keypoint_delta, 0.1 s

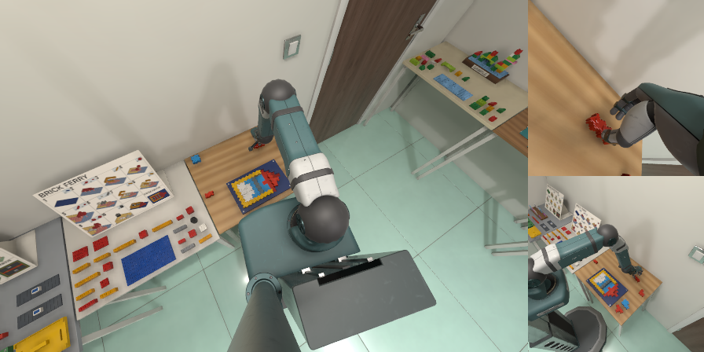R -36 941 659, 11 99 9, -44 -3 90, 32, tips 15 24 124, 21 70 126, 4 70 126. Base. Camera 994, 0 91 42, 100 0 0

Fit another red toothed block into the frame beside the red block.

R500508500498500504502500496t500500500i500500499m500499499 B500500500
